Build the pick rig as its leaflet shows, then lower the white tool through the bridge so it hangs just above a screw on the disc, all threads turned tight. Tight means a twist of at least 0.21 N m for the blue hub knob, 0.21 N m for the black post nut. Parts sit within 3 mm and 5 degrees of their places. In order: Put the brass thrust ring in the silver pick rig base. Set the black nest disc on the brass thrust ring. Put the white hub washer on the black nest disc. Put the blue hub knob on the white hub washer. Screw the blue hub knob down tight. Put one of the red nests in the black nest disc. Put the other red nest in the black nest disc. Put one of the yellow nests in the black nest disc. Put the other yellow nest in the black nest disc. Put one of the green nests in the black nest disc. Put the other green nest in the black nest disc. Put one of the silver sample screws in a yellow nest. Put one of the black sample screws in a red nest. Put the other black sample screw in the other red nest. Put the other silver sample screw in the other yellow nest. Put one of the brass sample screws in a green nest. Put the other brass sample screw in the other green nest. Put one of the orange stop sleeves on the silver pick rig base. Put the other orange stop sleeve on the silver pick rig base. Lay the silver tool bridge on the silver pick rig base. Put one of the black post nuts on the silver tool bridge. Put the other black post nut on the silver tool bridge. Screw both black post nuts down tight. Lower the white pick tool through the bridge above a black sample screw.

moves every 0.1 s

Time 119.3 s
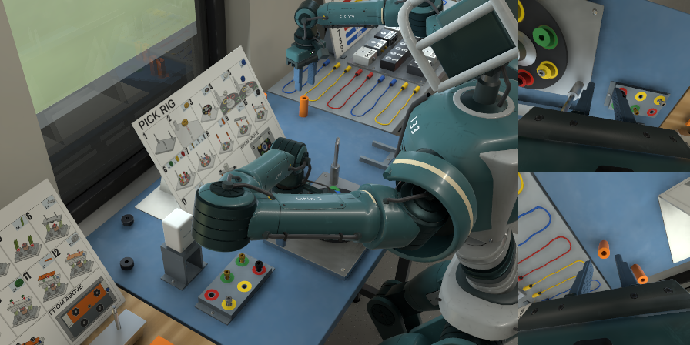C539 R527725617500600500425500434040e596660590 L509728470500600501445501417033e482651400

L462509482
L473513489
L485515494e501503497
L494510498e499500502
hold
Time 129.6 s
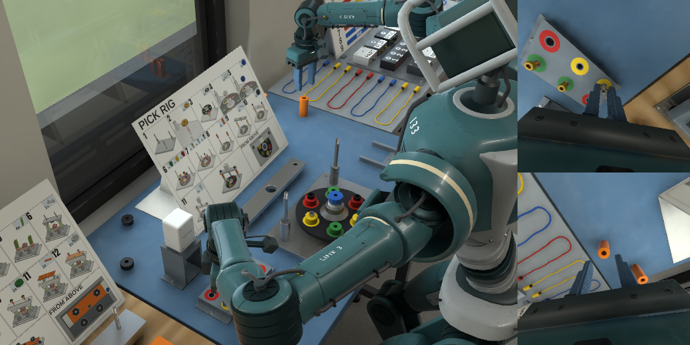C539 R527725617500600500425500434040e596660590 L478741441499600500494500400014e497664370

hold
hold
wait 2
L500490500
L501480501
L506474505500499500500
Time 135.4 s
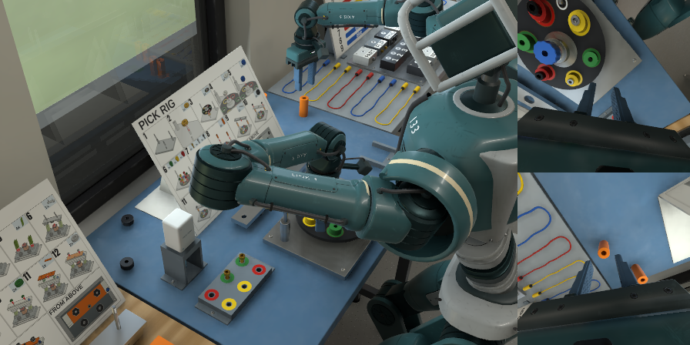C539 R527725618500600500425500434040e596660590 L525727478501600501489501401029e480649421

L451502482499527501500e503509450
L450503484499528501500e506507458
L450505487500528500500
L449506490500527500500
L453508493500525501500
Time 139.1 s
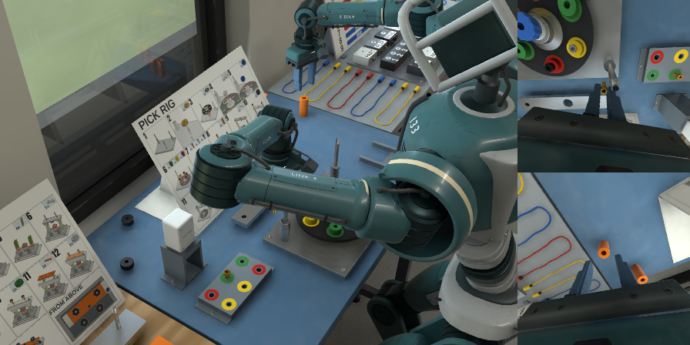C539 R527725618500600500425500434040e596660590 L504726495500600500425500434013e480650426

L542493536
L544493534
L545495532
L545497529e517494545
L542500526
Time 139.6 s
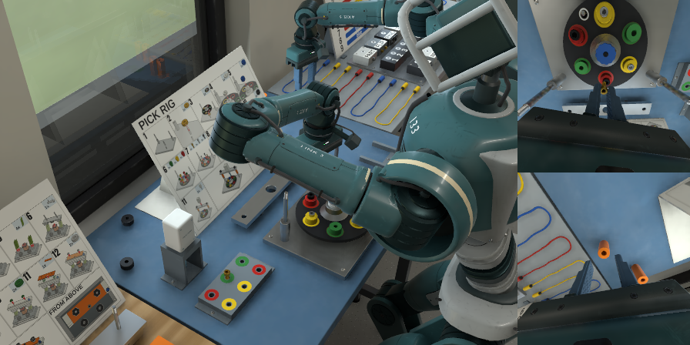C539 R527725618500600500425500434040e596660590 L530723513500600500425500434013e486648451

L538504522
L526511514
L513515507
L505511503
hold
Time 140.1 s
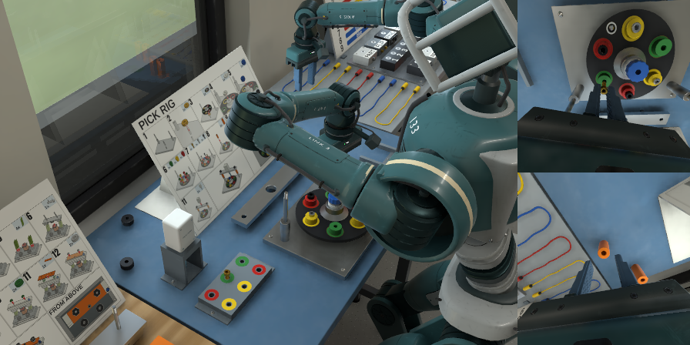C539 R527725617500600500425500434040e596660590 L540728518501600501425501434013e492650464

L500500500
hold
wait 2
L500503500
L499506500
L499507500
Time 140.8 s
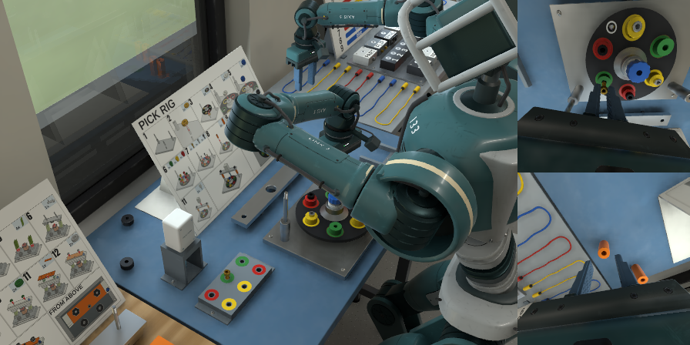C539 R527725617500600500425500434040e596660590 L540730518501600501425501434013e492651464

L500508500
L501511500
L500514500
L499513500
L500510500
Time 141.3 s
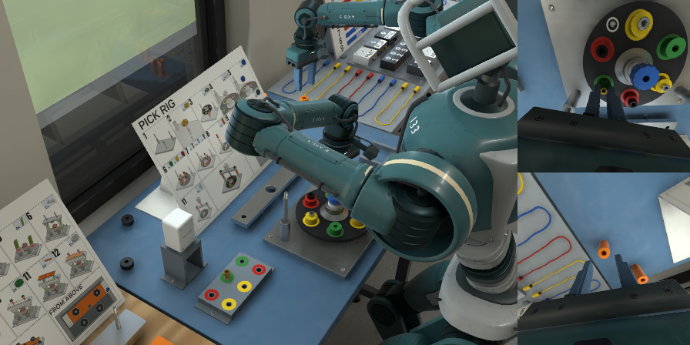C539 R527725618500600500425500434040e596660590 L540736518501600500425501434013e492655465

hold
hold
hold
L500501500500500500513
hold
hold
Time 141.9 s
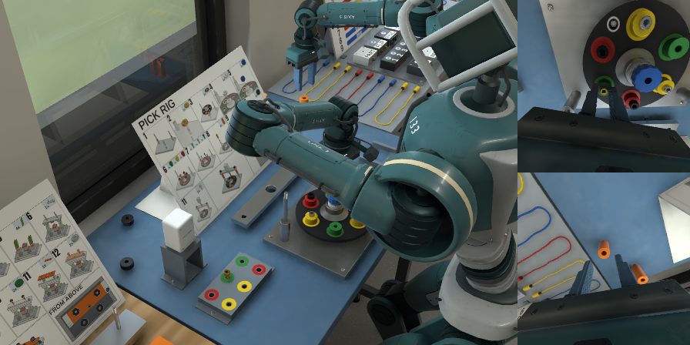C539 R527725617500600500425500434040e596660590 L540736518501600501425501434020e492655465

hold
L499495499
L499486499
L494477495500500500504
L486472486
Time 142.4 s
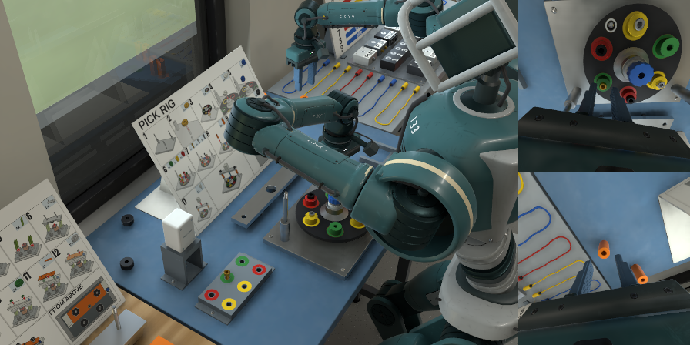C539 R527725618500600500425500434040e596660590 L539731517501600501425501434026e491652463

L477469477
L472469472e486480458
L470469469
L470470469
L469472468
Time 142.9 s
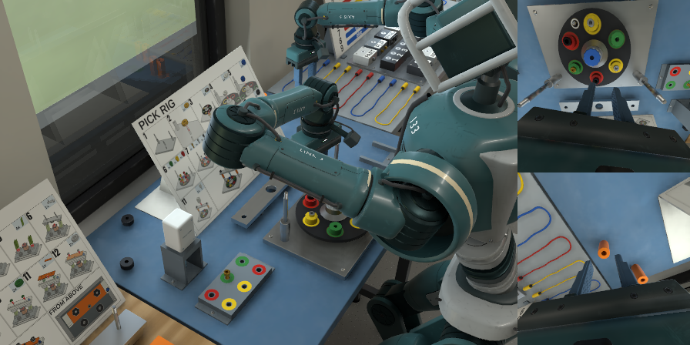C539 R527725617500600500425500434040e596660590 L524715503500600501425501434030e484643440

L467474467
L466480465499497500500
L464491464499494500500e499502449
L463502463499493500500e501507450
L464511464499493500500e502513454
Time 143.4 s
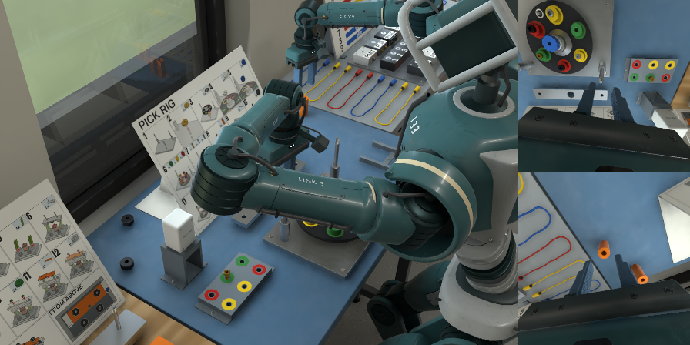C539 R527725618500600500425500434040e596660590 L505707485500600501429501429030e482644412

L466519466499493501500e503517458
L469527469500493501500e505518465
L470532470500494500500
L471534471500494500500
L471534471499494501500
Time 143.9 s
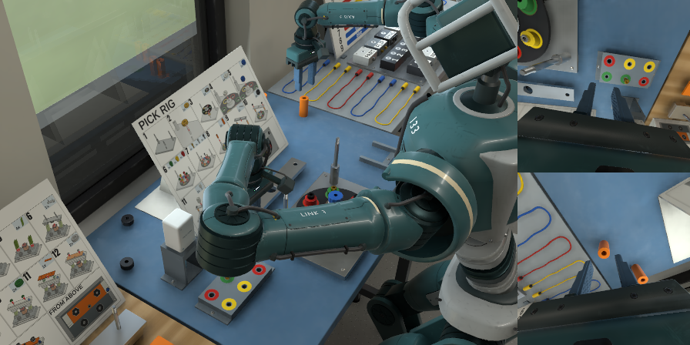C539 R527725617500600500425500434040e596660590 L488721468500600501439501421030e484654393

L472532472499494501500
L477528477500495500500
L486523486
L493515493500499501500
L498506498
